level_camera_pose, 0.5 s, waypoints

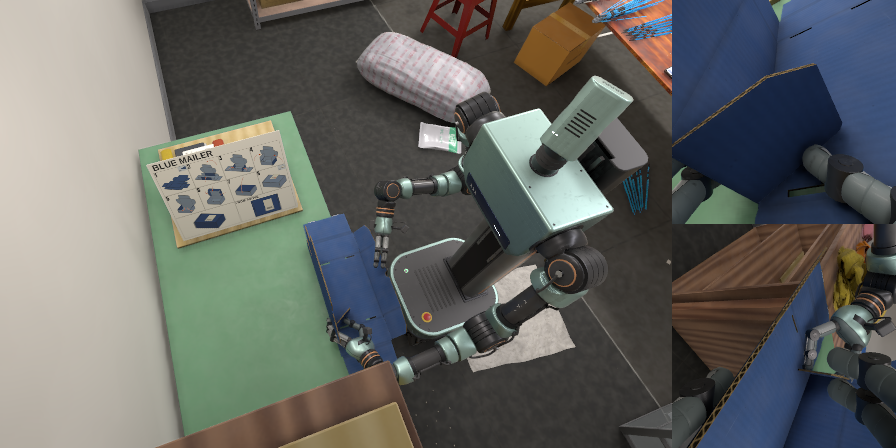R 165 1203 432, -10 47 -88, -10 -88 -46, 62, tips 0 -42 146, 12 36 146, -12 37 147. L 41 1255 244, -50 44 75, 83 49 26, 46, tips 0 21 141, 12 -47 146, -12 -37 146. Base. Camera 2038, 2 90 43, 100 -2 0
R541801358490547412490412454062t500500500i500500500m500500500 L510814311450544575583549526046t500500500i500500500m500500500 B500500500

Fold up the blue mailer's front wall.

R521800352507553416472420447053t500509499 L511817311450545574583550525061t500517504i500504500
